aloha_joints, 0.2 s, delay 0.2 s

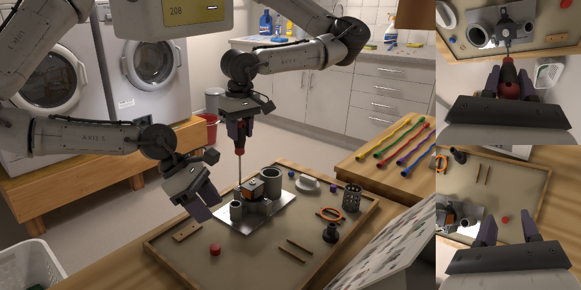R joints 7 56 -57 124 7 -49 -132, 348 -225 164, 55 25 -80, 42 -91 0, 46. L joints 61 13 -105 123 55 -89 -83, 250 -15 239, 0 0 -100, -30 -95 0, 33. Torso joints 747. Base. Camera 761 -579 570, -65 62 -43, 70 71 -4
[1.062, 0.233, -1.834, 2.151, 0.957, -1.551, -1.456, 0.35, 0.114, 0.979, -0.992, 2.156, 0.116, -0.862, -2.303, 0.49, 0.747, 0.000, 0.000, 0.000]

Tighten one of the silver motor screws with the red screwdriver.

[0.970, 0.256, -1.766, 2.141, 0.899, -1.614, -1.067, 0.00, 0.114, 0.979, -0.992, 2.155, 0.116, -0.862, -2.303, 0.49, 0.747, 0.000, 0.000, 0.000]
